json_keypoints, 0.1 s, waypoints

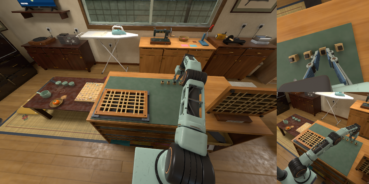R 765 -183 63, 21 1 -98, 1 -100 -1, 26. Base. Head 5 48. Camera -1 142 695, 67 6 -74, 9 -100 0
{"arm": {"points": [740.3, -183.5, 180.8, 764.7, -159.6, 63.5, 765.2, -205.5, 63.2]}, "base": [0.0, 0.0, 0.000], "head": [0.087, 0.833]}

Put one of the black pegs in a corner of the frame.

{"arm": {"points": [740.8, -183.3, 175.3, 765.6, -159.7, 58.0, 766.0, -205.6, 57.8]}, "base": [0.0, 0.1, 0.000], "head": [0.102, 0.832]}
